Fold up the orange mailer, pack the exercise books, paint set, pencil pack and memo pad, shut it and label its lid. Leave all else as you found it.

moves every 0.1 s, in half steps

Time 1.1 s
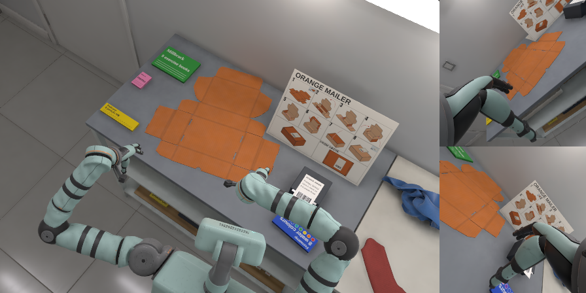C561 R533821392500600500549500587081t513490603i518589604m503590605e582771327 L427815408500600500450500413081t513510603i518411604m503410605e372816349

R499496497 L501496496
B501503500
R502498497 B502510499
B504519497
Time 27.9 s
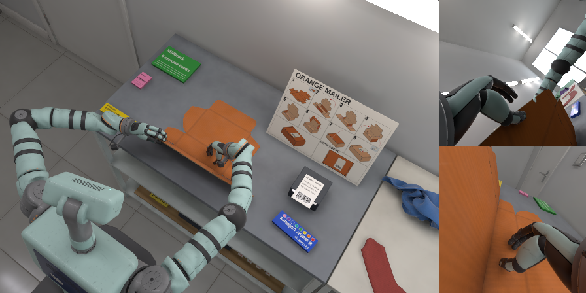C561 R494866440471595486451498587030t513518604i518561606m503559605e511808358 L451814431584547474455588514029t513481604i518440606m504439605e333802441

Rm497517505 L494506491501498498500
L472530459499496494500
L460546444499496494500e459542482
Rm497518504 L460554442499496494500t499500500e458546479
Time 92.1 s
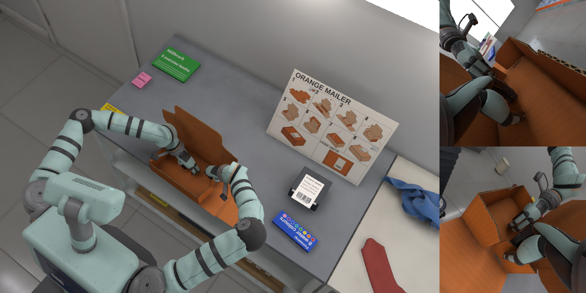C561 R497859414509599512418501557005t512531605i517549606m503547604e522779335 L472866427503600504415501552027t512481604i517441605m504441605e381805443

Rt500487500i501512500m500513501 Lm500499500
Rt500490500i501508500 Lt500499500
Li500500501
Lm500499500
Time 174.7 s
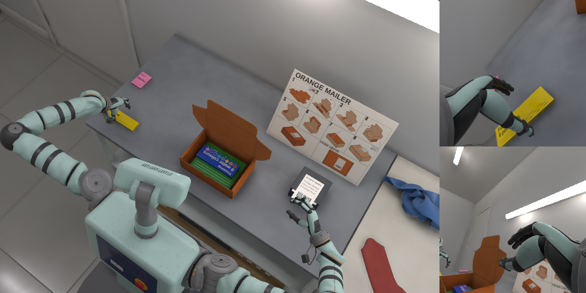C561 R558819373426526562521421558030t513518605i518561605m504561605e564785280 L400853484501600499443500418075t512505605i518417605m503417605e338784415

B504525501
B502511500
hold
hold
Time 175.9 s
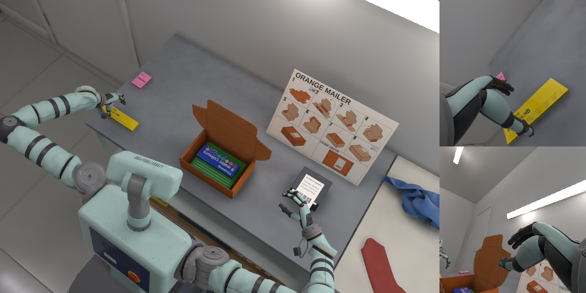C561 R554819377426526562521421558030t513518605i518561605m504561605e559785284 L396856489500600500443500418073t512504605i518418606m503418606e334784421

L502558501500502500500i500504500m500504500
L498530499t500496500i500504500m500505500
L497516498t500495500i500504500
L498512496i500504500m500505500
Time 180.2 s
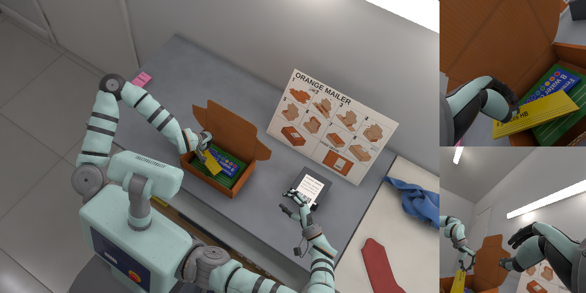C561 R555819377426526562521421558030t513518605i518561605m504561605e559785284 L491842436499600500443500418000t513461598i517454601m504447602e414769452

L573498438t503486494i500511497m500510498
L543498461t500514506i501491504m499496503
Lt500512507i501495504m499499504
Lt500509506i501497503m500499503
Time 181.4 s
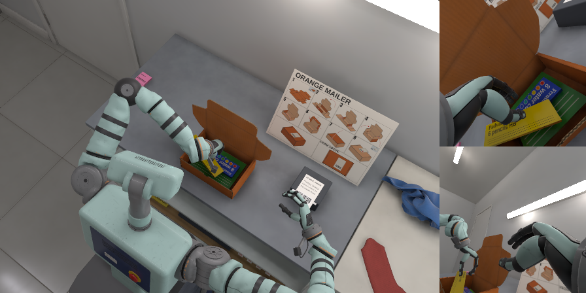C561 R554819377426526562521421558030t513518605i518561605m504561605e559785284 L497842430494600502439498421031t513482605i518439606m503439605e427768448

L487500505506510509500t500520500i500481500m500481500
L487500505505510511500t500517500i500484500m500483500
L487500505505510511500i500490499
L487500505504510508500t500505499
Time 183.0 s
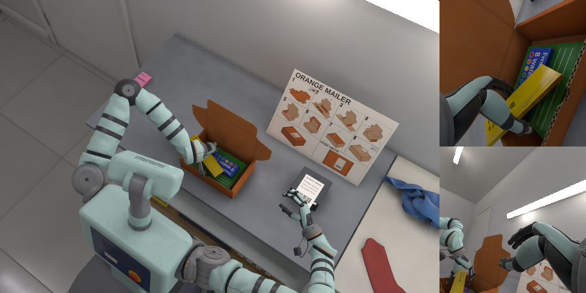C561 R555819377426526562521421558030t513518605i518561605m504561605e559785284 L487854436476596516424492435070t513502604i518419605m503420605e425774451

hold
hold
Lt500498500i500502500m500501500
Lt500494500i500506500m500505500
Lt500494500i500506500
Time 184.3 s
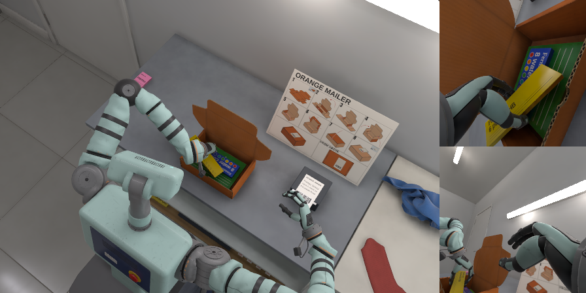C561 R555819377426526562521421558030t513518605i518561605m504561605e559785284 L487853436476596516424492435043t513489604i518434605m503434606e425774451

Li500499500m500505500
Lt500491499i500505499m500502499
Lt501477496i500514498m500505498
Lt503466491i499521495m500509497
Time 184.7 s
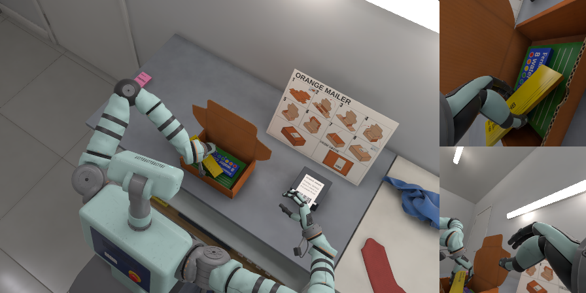C561 R555819377426526562521421558030t513518605i518561605m504561605e559785284 L487853436476596516424492435040t512487604i518435605m503435605e425774451

Lt503467491m500511497
Lt503467490i499522494m500513496
hold
Lm501512497
hold
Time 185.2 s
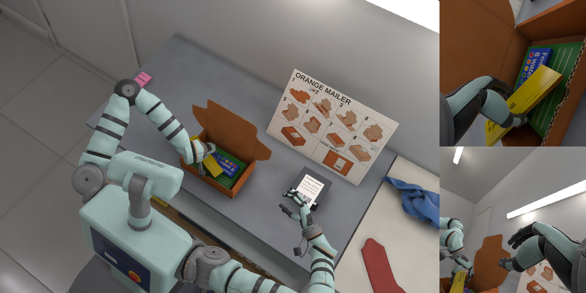C561 R555819377426526562521421558030t513518605i518561605m504561605e559785284 L487853436476596516424492435039t512487604i517436605m503435605e425774451

L508488498499494497500
L521474497500486493500
L532478495501480488500
L541492494497474486500
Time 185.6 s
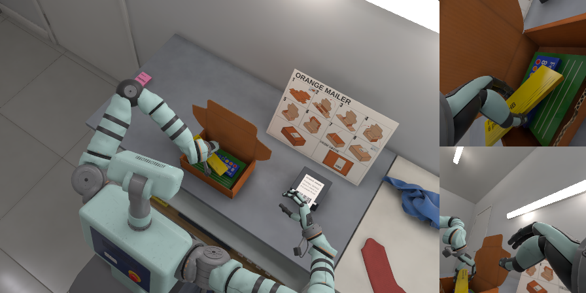C561 R555819377426526562521421558030t513518605i518561605m504561605e559785284 L492850436479597514431495428039t512487604i517435605m504435605e428772449

L541502494495474482500
L534510496495476479500
L518520498490484476500
L502528501485494473500
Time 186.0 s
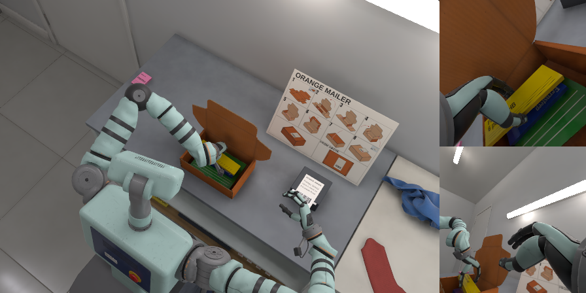C561 R555819377426526562521421558030t513518605i518561605m504561605e559785284 L500853434492600505444500417039t512487604i517435605m504435605e433775448

L493524503487500479500
L494516501
L498512499
L499512497
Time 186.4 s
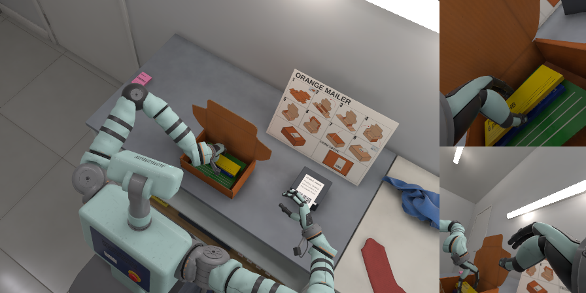C561 R554819377426526562521421558030t513518605i518561605m504561605e559785284 L500858435501600500444500417039t512487604i517435605m504435605e430781451

L498508499
L496500499
hold
hold
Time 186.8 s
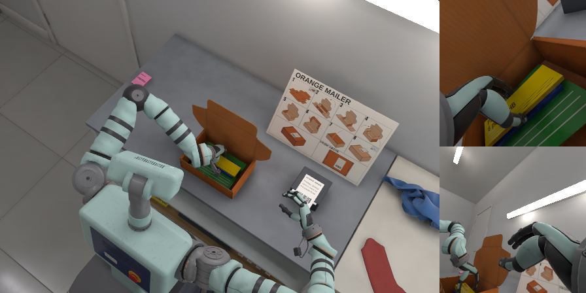C561 R555819377426526562521421558030t513518605i518561605m504561605e559785284 L500859435501600500444500417039t512487604i517436605m504435605e430781451

Lt503471492i500520495m500511497
Lt501486498i500509499m500505499
Lt500501500i499500500m500499500
Li499499500
Lt500501500i500498500m500498500
Lt500501500i500498500m500497500
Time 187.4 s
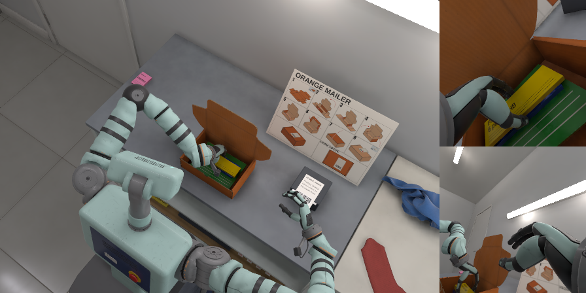C561 R555819377426526562521421558030t513518605i518561605m504561605e559785284 L500859434501600500444500417043t512490605i517434605m504434605e430781451

Lt500503499i500496500m500495500
Lt500509499i500489500m500489500
Lt500510500i501484500m500484500
Lt500507500i501485499m500485500
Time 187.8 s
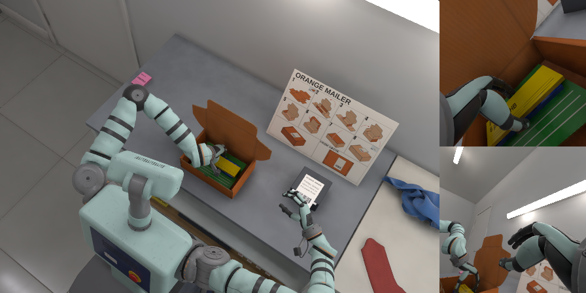C561 R555819377426526562521421558030t513518605i518561605m504561605e559785284 L500860435501600500444500417061t512497604i517424605m504424605e430781451

Li500497500m500495500
Li500503500m500503500
Lt500499500i500505500m500505500
Li500503500m500504500
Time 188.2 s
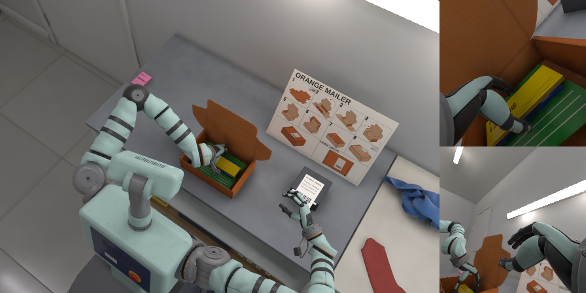C561 R555819377426526562521421558030t513518605i518561605m504561605e559785284 L500860435501600500444500417066t512500604i518421605m504420605e430781451

hold
L495468497
L491426492
L473414494
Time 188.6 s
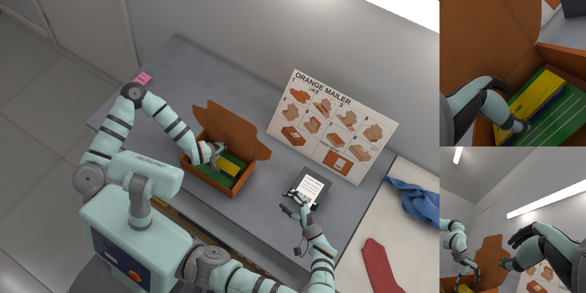C561 R555819377426526562521421558030t513518605i518561605m504561605e559785284 L500852434501600500444500417064t512499604i518423605m504422605e428776451

L451426501
L459454504
L482482502
hold
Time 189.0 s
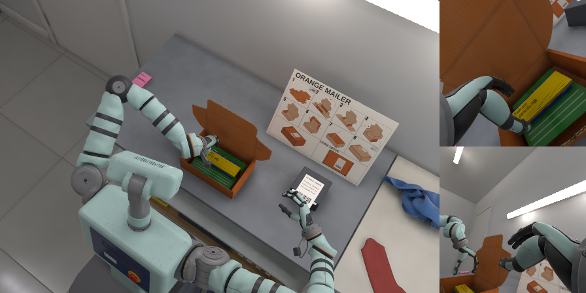C561 R554819377426526562521421558030t513518605i518561605m504561605e559785284 L492842434501600500444500417064t512499604i518423605m504422605e420769451

hold
L463496526501500503500
L428494550t501506500i500494500m500494500
L415496558502500501500t501511499i500492500m500489500
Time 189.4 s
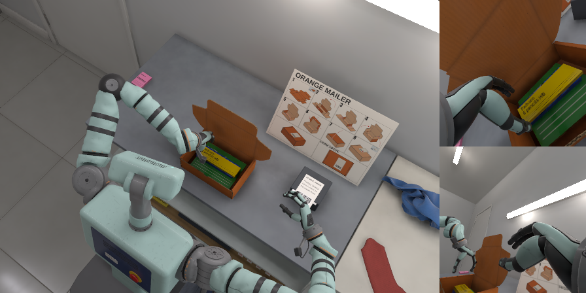C561 R555819377426526562521421558030t513518605i518561605m504561605e559785284 L485842440500600500444500417066t512500604i518421605m504421605e410770453

L416498559503500502500t501515496i500485496m500484497
L419500559502500504500
L420498557t500507497
L419498559502502504500
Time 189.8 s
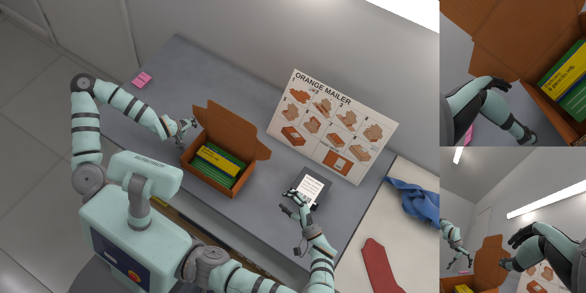C561 R555819377426526562521421558030t513518605i518561605m504561605e559785284 L467842453499600501443500418081t513514601i518407602m504406602e387773455

L420498562
L426500566
L432504572502500504500
L442506579
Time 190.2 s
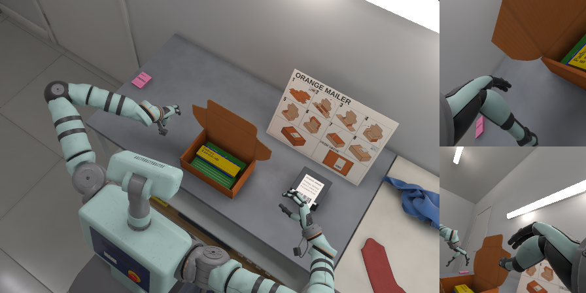C561 R554819377426526562521421558030t513518605i518561605m504561605e559785284 L451843468496600503442500418081t513516600i518406601m504405602e367778450

L450508582502500504500
L453510584e476506489
L452510586503502502500e484504492
L452508586503502502500
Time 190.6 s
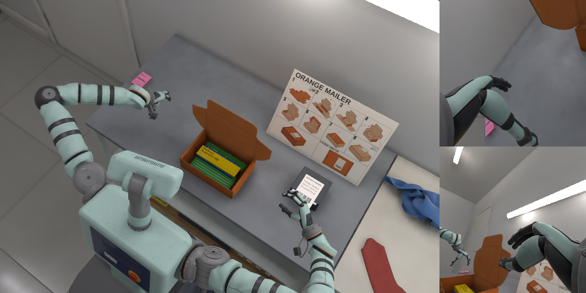C561 R554819377426526562521421558030t513518605i518561605m504561605e559785284 L440845488494600504441500419081t513516600i518406601m504405602e360780447

L453508584503500502500
L453508584503500502500
L453510584503502502500
L453510584503502502500
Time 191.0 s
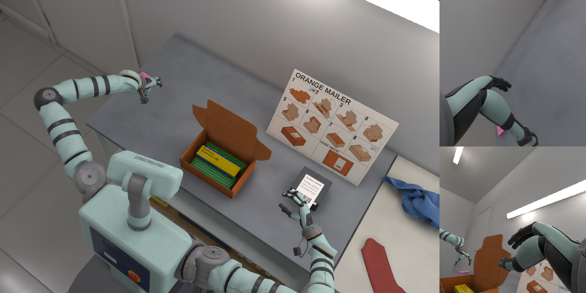C561 R554819377426526562521421558030t513518605i518561605m504561605e559785284 L430848507493600505441500420081t513516600i518406601m504405602e359782447

L455508585503500502500
L455508585505500503500
L453510584
L455510585503502502500
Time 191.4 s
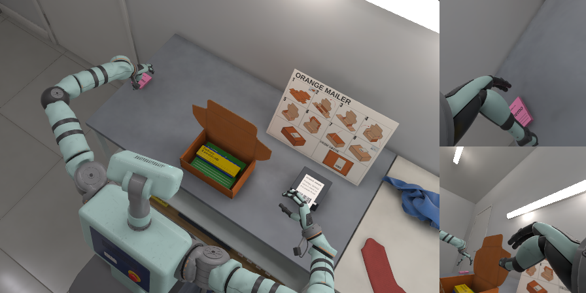C561 R554819377426526562521421558030t513518605i518561605m504561605e559785284 L419851527491599507440500420081t513516600i518406601m504405602e363786451

L459508579503502502500
L476504546
hold
L499496497502500501500
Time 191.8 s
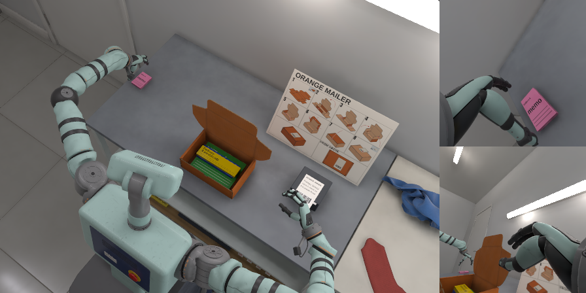C561 R554819377426526562521421558030t513518605i518561605m504561605e559785284 L413852538490599508440500420081t513516600i518406601m504405602e368790454

L501496496
L501500498
L501520498e511504505
L502540497
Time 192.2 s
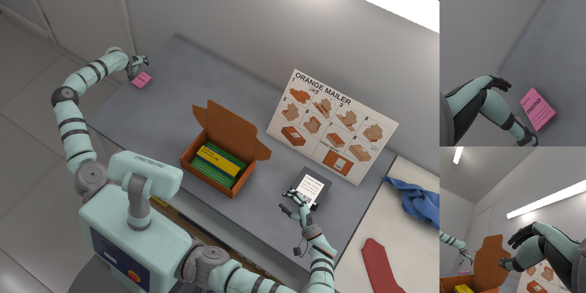C561 R554819377426526562521421558030t513518605i518561605m504561605e559785284 L413854538489599508440500420081t513516600i518406601m504405602e369791455

L504548498
L501548498
L499540497
L498528496
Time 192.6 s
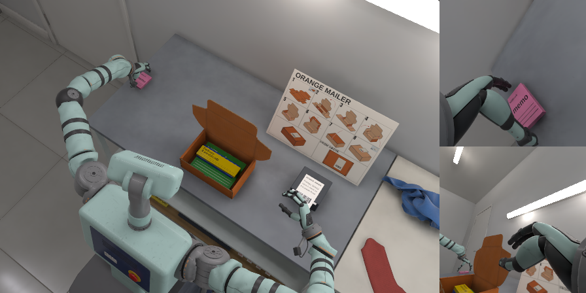C561 R554819377426526562521421558030t513518605i518561605m504561605e559785284 L414865538489599508440500420081t513516600i518406601m504405602e371795456

L499514497
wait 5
L499496497
hold
hold
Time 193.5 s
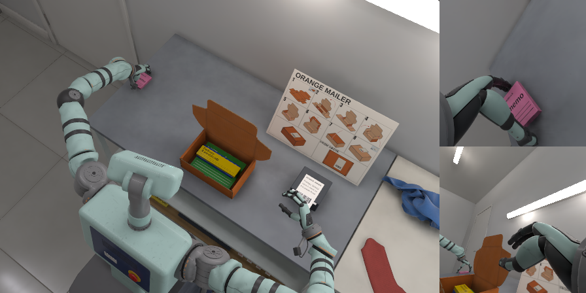C561 R554819377426526562521421558030t513518605i518561605m504561605e559785284 L414867538489599508440500420081t513516600i518406601m504405602e371796456

L499496497t500496503i500503503m500504503
hold
Lt500495503i500504503m500505503
Lt500494502i500505502m500506501
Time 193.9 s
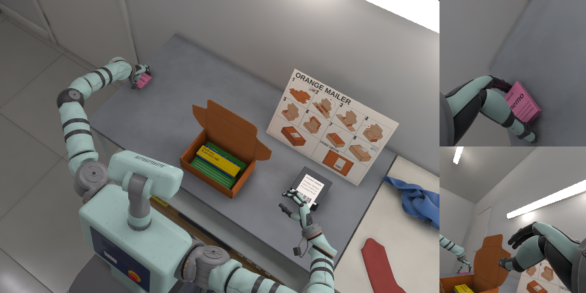C561 R554819377426526562521421558030t513518605i518561605m504561605e559785284 L414867538489599508440500420081t513512603i518409603m504409605e371796456

Lt500495502i500505502m500506500
Lt500495501i500505501m500505500
Lt500498501i500504500m500505500
Lt500499500i500504500m500506500
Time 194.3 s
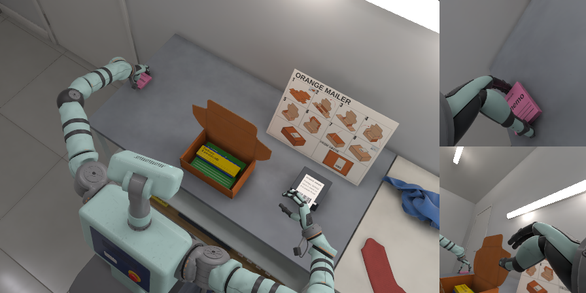C561 R554819377426526562521421558030t513518605i518561605m504561605e559785284 L414867538490599508440500420079t513507604i518416605m504416605e371796456

Lt500494500i500506500
Li500506500m500505500
Lt499500500i500507500m500501500
Lt499494501i500505501m500503500
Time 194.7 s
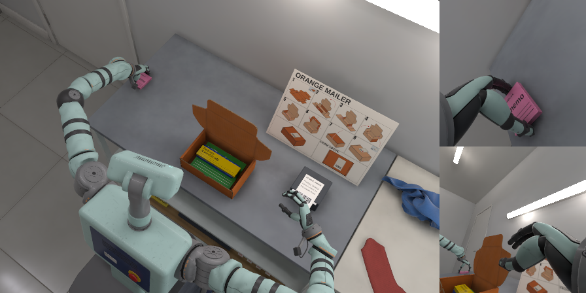C561 R554819377426526562521421558030t513518605i518561605m504561605e559785284 L414867538490599508440500420075t513506604i517419604m504419605e371796456

Lt500479502i500512502m500507500
Lt502465499i500520501m500511500
Lt502463498i500524500m500513500
hold
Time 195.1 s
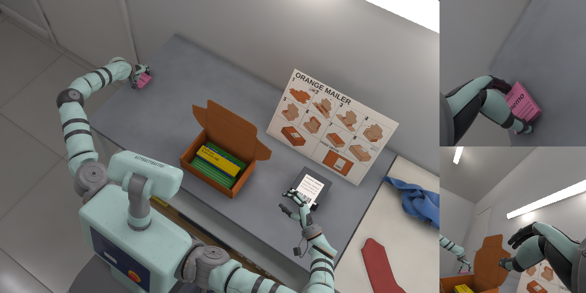C561 R554819377426526562521421558030t513518605i518561605m504561605e559785284 L414867538490599508440501420070t513501605i518419605m504419605e371796456

Lm500514500
Lm500514499
hold
L503480488500504500500
L513448473500508500500
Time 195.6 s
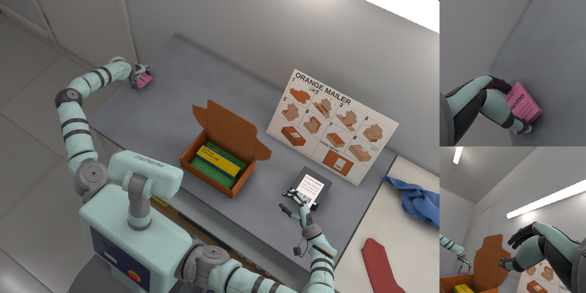C561 R554819377426526562521421558030t513518605i518561605m504561605e559786284 L415864536490599509438501422070t513502605i518419605m504419605e370795456

L524436451500516500500
L536448428500524500500
L544464416499528502500e476472482
L548474411497530501500e480478484
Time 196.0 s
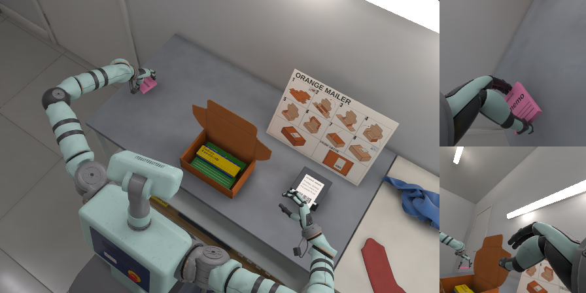C561 R554819377426526562521421558030t513518605i518561605m504561605e559785284 L423854521491599511425501434070t513502605i518419605m504419605e363787451

L549478410498530499500e480484484
L546480410498530499500e485488487
L546478410498532499500e488490489
L547478409498532499500
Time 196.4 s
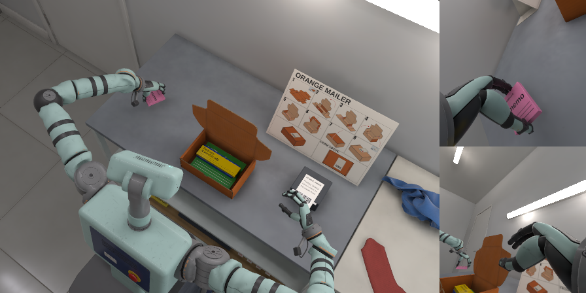C561 R554819377426526562521421558030t513518605i518561605m504561605e559785284 L434850501494599513411501454070t513502605i518419605m504419605e358784447

L549478410497530501500
L548478411497530501500
L548478411497532498500
L548478411498532499500
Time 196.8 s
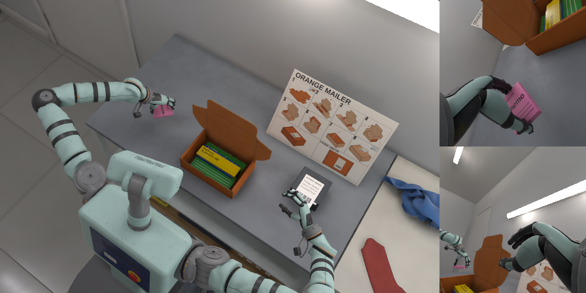C561 R554819377426526562521421558030t513518605i518561605m504561605e559785284 L445846482497599514403500476070t513502605i518419605m504419605e357782446

L550478411498532499500
L554480413498532499500
L558484418498532499500e544488520
L566486424498532499500t503465497
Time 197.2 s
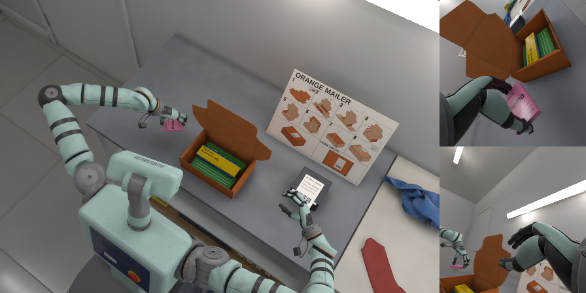C561 R554819377426526562521421558030t513518605i518561605m504561605e559785284 L458842464501599514400501500070t513502605i518419605m504419605e362780449

L573490431498534499500
L579496437498534499500
L581498441498532499500
L581498444498532499500
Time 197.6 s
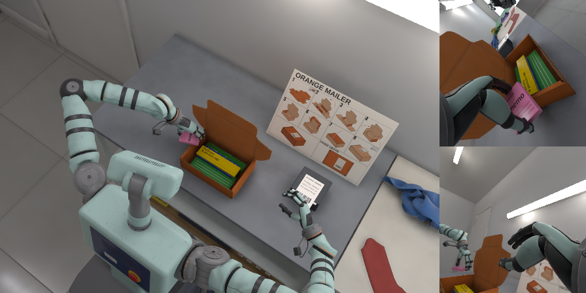C561 R554819377426526562521421558030t513518605i518561605m504561605e559785284 L476842450504599513403500525070t515501605i518419605m504419605e379780456

L581498444500534500500
L583498445501534498500e596508514
L583498445499532497500
L583498445499532497500
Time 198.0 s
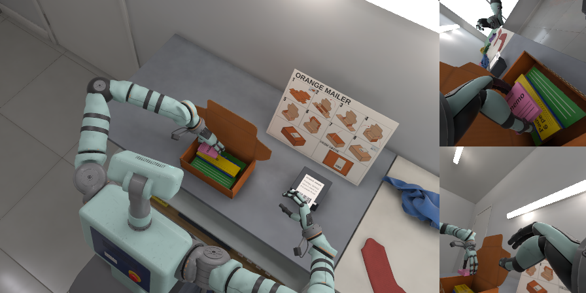C561 R555819377426526562521421558030t513518605i518561605m504561605e559785284 L495842438507599511413500549070t515501605i518419605m504419605e400782459

L561498459499526497500t500466497
L525498481
hold
hold
